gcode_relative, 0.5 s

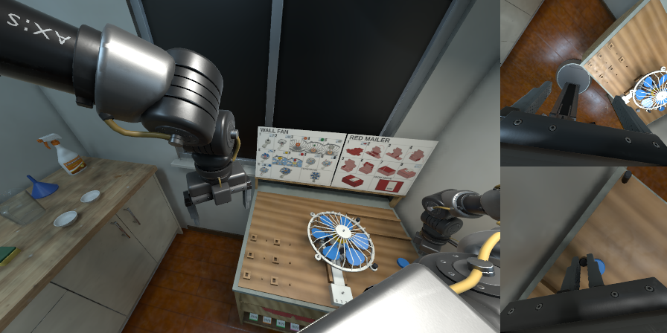R 134 -777 935, -27 -10 -96, -32 95 -1, 14. L 382 -62 1302, 0 0 -100, 0 -100 0, 110. Base. Head -22 39. Camera 130 -33 1637, 72 -29 -63, -37 -93 0

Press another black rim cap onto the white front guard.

T1 G91 G1 X-6.9 Y112.9 Z40.5 A0.0 B0.0 C-23.6 S0.0
